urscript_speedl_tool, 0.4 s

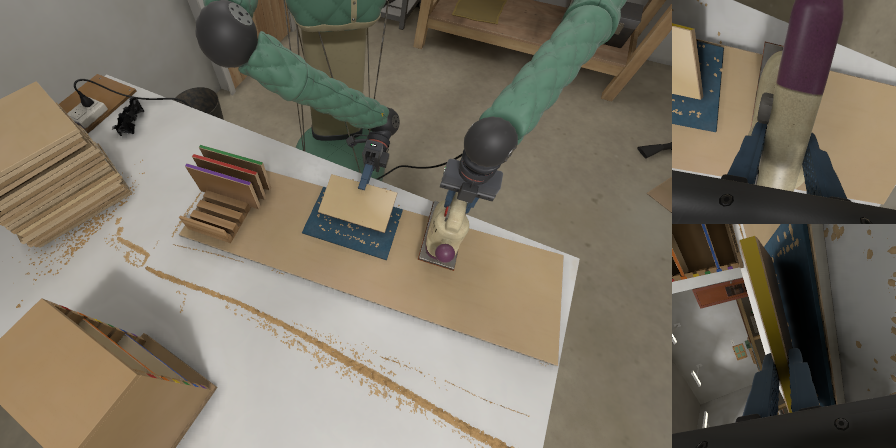R 53 809 581, -34 32 -89, 11 95 30, 11. L 263 680 433, 0 100 0, 94 0 -35, 34. Base. Camera 1669, -3 87 49, 100 3 0

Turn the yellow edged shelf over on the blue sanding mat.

speedl(in_tool([0.005, 0.000, 0.002, 0.00, 0.00, 0.00]), a=5) # right
rq_move(255) # right
speedl(in_tool([0.000, 0.000, 0.000, 0.00, 0.00, 0.00]), a=5) # left
rq_move(198) # left
set_base([0.000, 0.000, 0.000])
